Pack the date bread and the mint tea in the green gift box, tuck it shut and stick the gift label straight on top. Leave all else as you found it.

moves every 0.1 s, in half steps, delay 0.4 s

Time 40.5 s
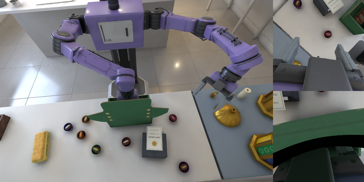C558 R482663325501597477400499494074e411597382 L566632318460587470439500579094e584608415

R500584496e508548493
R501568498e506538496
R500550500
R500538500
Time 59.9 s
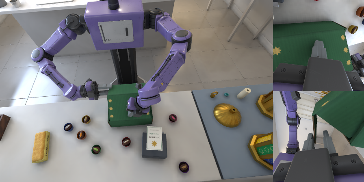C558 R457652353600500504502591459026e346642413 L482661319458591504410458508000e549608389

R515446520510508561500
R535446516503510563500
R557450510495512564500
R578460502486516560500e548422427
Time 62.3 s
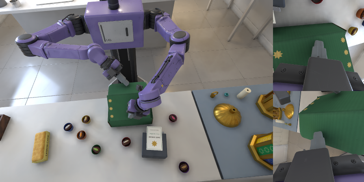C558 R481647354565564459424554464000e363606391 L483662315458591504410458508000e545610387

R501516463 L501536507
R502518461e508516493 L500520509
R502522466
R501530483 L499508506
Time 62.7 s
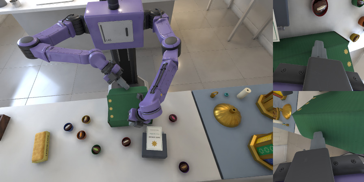C558 R481652351565564460424554464000e364609391 L483670310458591504410458508000e538615385

R500534500
R499540513
R498542519
R498544519
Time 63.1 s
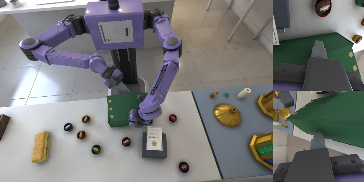C558 R481655346565564460424554464000e365611390 L483673310458591504410458508000e539615385

R499542517
R499530513
R499518506
hold
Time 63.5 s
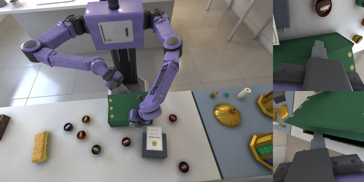C558 R481661349565564459424554464000e364614390 L483673311458591503410458508000e540615385

hold
hold
R499490517507502499500 L508478497
R499474530515506496500 L520454494
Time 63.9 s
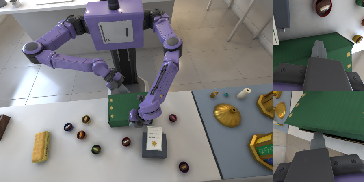C558 R481664351565564460424554464000e364616390 L483673311458591503410458508000e540615385

R502446529534508493500e497468503 L537426497e518472508
R509422515549506493500e507456499 L553416504499496502500e546466514
R513412475542486504500e525460487 L564426509496484514500e590474529
R515420443522462514500e546474477 L574444511493468530533e629488545
R510444423495440526500e560490468 L581464510492458542500e647506564
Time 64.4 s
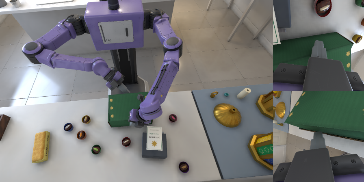C558 R481663353565565461424557468000e364614390 L485669310458591504410458508000e540613386

R506470424474430534500e567498469 L585478512491452549500e648520575
R498494436461428537500e563500471 L585492512492450551500e632536581
R493512451457434538500e554498478 L581502510494450552500
R492528474465452528500e533506486 L576514506496450553500
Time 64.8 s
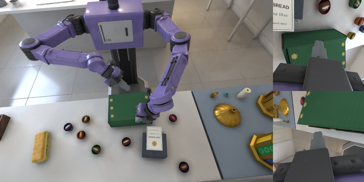C558 R482651351565572477424561476000e367609389 L493659311453588499412453503007e551610389

R494540499476470520500 L569524502496452553500
R496552518 L561534501496452553500
R497558525 L550540501496452553500
R497560525 L536546499497450551500
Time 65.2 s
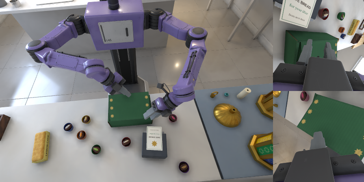C558 R482649339555583488432536436000e378609383 L508656313432570477433428482033e577616405

R498560523 L524548495499450550500
R499552517e493526501 L510542492500456544500
R499542513 L502532490500466535500
R499536508 L497518492499478522500
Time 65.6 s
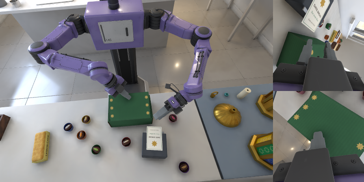C558 R482656341551585486437526427000e377611383 L517662313423547456463412469033e586625417

R498526504
R499496502
R501460494
R501428468
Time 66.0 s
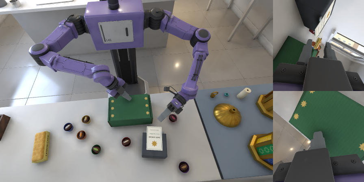C558 R482664343551585486437526427000e377614384 L519668312426531440490407464033e588631421

R504410438e525472494
R504408414e540476489
R505410406e552478486
R505424415
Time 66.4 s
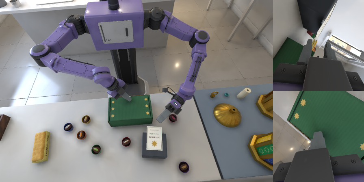C558 R481664343551585486437527427000e377613383 L519669311428527436496407464033e588633422

R503438434
R503462460
hold
hold
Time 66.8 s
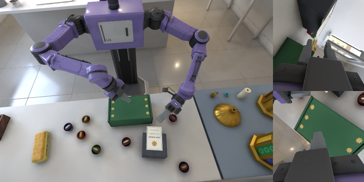C558 R482649330551585487437527427000e384609381 L519669311428527436496407464033e588633422

R499498497
hold
hold
L485504489499500502500
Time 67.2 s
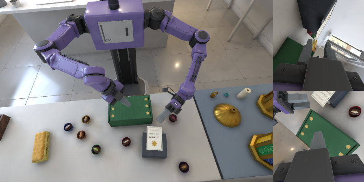C558 R483643323551585487437527427000e388607381 L519669311428527436496407464033e588633422

L470508478
L463512470
L465512471
L469510475
L474508480
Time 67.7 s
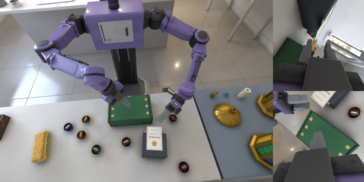C558 R483643323551585487437526427000e388607381 L518669311428527436497407464033e587634421

L484504486
hold
hold
L500500500500500500467
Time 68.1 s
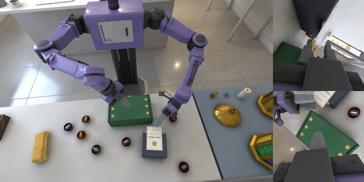C558 R482643323551585487437527427000e388607381 L513671306427526436497407465033e584635417

L500500500
hold
L499508502502500501500
hold
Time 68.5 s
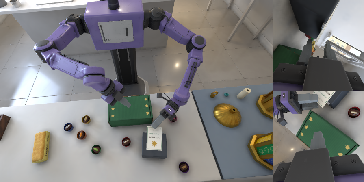C558 R482643323551585487437527427000e388607381 L511671305428526436497407465028e582636415

hold
hold
L499486502
L499466502
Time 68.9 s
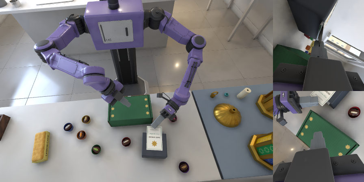C558 R482643323551585486437526427000e388607381 L511670304427526436497406465000e582636415

L500446500
L501434503
L496426509504506502500e512460503
L487424518505514504500
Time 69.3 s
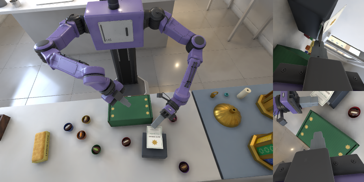C558 R482643323551585487437527427000e388607381 L511670305427526436498406465000e583635415

L462430546509528509500
L434444578513538510500
L410466602510536511500
L400486611
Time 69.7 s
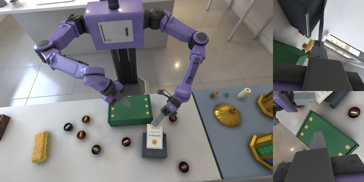C558 R482643323551585487437527427000e388607381 L511660305427526437498407464000e584628415

L400500611496502505500
R500504500 L402502607489482500500
R500522500 L411496600480466495500
R499544502 L421490594476456494500
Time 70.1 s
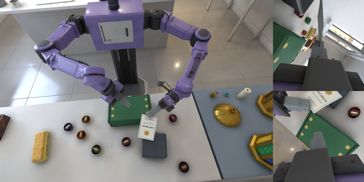C558 R482643323551585487437527427000e388607381 L501651317416525453496409459000e586625417

R499560502 L444492576476454494500
R497566501 L465500554479456493500
R497552501e495528498 L484506530487468494500
R500530500
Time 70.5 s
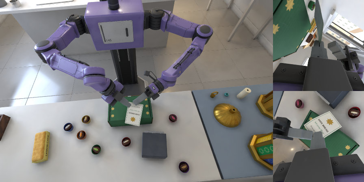C558 R483644323551585487437526427000e388608381 L485651333421523444498406465000e589619420

hold
R500502500
hold
L500500500
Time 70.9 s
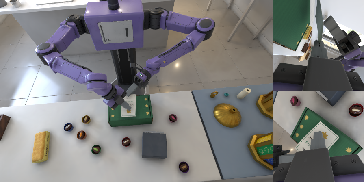C558 R482654323551585487437527427000e387612380 L479651342436518426502403475000e586612416

L502506501
L503524503
L504538506499500497500
L502546510
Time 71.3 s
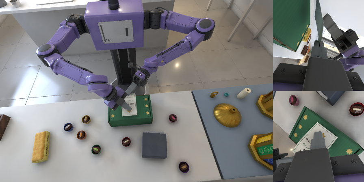C558 R482655323551585487437527427000e387613380 L479651342437518424502403476000e585612416

R500506500 L501544512
R500524500 L500540511
R500542500 L500534511
R501550498 L500532509
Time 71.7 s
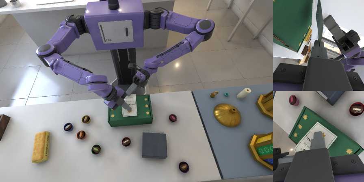C558 R482655323551585487437527427000e387613380 L479655343437518425501403476000e586614415

R501546498498500499500 L499528506
R501538498 L500518504e499520502
R500532500 Le503512503
R500526500
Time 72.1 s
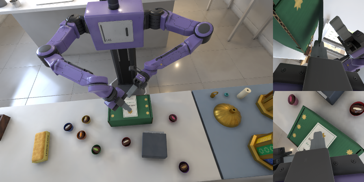C558 R482659323551585487437526427000e387615380 L479661345437518424501403476000e585618415

R500522500
L499500502
hold
hold
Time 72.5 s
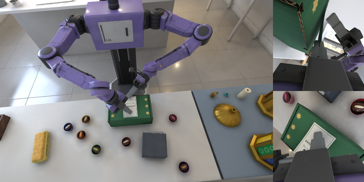C558 R482665323551585486437526427000e387617380 L479664345437518424501403476000e585620415

L499500502502500501512
hold
hold
L509496513500500500500
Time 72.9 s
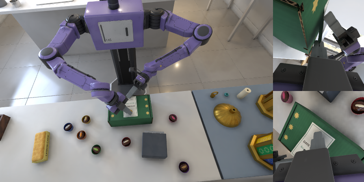C558 R482666323551585486437526427000e387618380 L479664345437518424501403476000e585620415

L526492525
L544482524500496500500
L560470514500492500500
R500498509e496506500 L575454494500488500500
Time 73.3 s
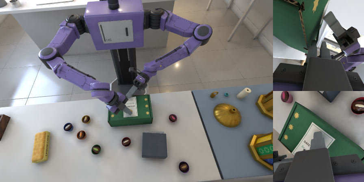C558 R482666323551585486437526427000e387618380 L479664346437518424501403476012e586620415

R500488520 L590440479500484500500
R500486535 L603430470499480502500
R498486548 L611422467499476502500
R497496547 L613422468499476502500
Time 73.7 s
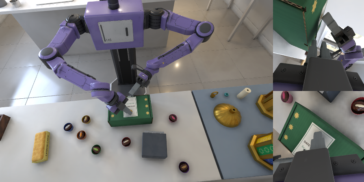C558 R482666323551585486437526427000e387618380 L486661349439518423502403476012e591618425

R497504540 L613422468500476500540
R497514525 L599432470500480500540
R499518517 L581444475500484500540
R499508517 L554462483500488500515
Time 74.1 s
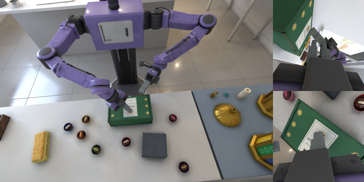C558 R482665328551585486437526427000e383616381 L503650344448518417505403476012e597616440

R499492522
R498486534e485496504
R496488542
R498498543
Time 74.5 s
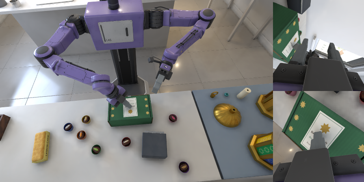C558 R482666332551585486437526427000e381616382 L518639340457518412507403477060e598617450

R499506537
R499512526
R499518517
R500518511 L500500500
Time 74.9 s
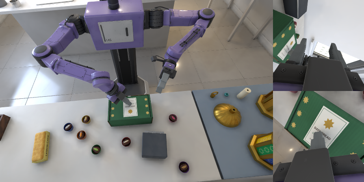C558 R482665338551585486437526427000e378615383 L520638339459518411507403477060e598617451

hold
hold
hold
R498482504
